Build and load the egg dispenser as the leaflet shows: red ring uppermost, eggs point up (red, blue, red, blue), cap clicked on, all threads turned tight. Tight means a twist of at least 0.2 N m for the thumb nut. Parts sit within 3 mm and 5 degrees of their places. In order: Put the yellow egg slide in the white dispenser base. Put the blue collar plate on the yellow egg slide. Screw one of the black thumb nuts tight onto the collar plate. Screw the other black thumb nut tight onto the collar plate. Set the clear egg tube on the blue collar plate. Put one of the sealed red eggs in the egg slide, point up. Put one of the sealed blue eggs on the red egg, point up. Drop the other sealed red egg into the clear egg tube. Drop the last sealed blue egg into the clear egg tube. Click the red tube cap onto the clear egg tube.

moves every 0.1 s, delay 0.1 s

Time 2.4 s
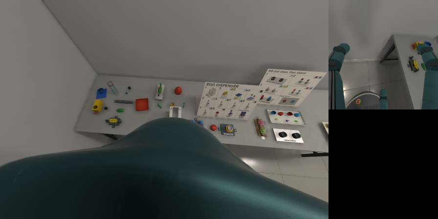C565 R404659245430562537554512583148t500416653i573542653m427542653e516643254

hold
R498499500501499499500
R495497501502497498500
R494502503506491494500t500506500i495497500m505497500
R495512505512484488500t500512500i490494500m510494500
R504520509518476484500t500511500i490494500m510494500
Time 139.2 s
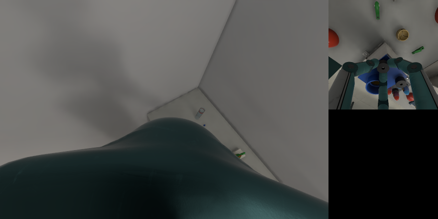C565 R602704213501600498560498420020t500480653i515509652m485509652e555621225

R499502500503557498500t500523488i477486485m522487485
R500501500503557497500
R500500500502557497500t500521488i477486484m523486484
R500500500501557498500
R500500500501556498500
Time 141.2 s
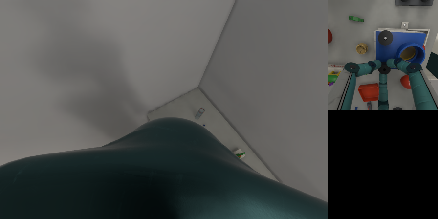C565 R602703213502600499400502497019t500486650i515509652m480511653e524641241

Rt499510495i482491489m522485487
Rt500504498i493496496m509494496
Rt500499500i501500500m500500501
Rt500499500i501501500m499500500
Rt500498500i502501500m499501500
Rt500498500i502501500m499501499
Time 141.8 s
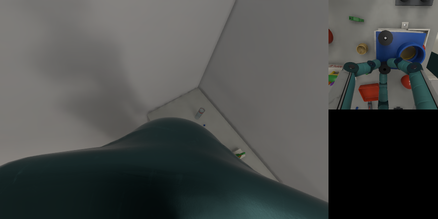C565 R603703213503600499400503498023t500484651i516509652m478513654e523641241

Rt500494500i505503499m497502499
Rt500493501i507504500
Rt500494501i508504500m499500499
Rt500496501i508505501m501499500
Ri508505501m502499500
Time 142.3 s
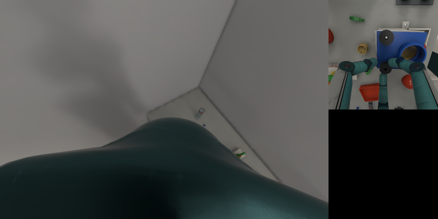C565 R603703213503600499400503499032t500476652i519511651m476514653e523641241

R494499500t500498501i509505502
R494495500t500496501i511507502m499501500
R496487503t500491501i517510502m493504500
R497479510500499500500t500486500i521512501m489507500
R495481530499494497500i514508500m490506500
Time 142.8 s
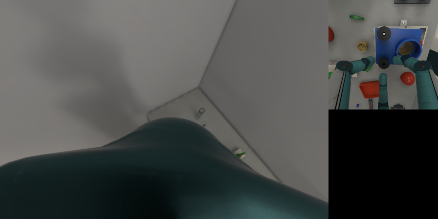C565 R602698215503600499400503498054t500466653i535520653m472516653e522641242

R491489550499489494500i502501500
R488496562498484492500i496498500
R486498564498481490500i495497500
R485498562499479489500
R485497561500477489500
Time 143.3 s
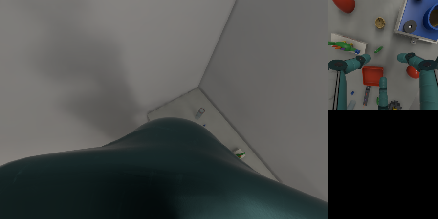C565 R596694245518598498406517470064t500460652i536521652m465520653e504644250

R486495560500475491500
R486493560500475493500
R487493561500474495500
R488494562500474498500
R488496563500474500500
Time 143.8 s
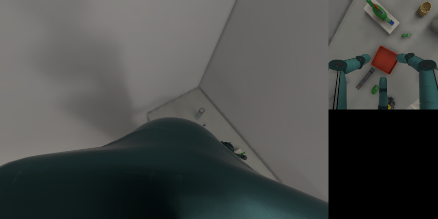C565 R589691277528596508431525432064t500460652i535520652m465520653e496644250

R489497563500474502500
R489498562498474505500
R490498562497474506500
R489497563495475507500
R487496564494477508500
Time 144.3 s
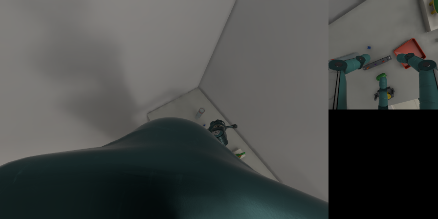C565 R582690310516598512467517407064t500460652i535520652m465520653e510643255

R486494563493480508500
R485493563492482507500
R485493559493485506500
R486495552494488505500
R489499538497493503500
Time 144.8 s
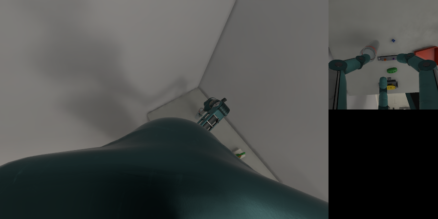C565 R574687340502600501495501400064t500460652i535520652m465520653e526637275

R493502524499496502500
R496502510
hold
R500500500
hold
